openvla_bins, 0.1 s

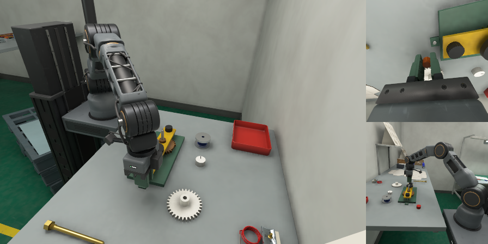R -105 150 541, -6 84 53, 26 -51 82, 17. Base. Camera 482, 5 -85 -53

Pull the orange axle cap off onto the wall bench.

126 142 128 128 128 128 1 128 128 128
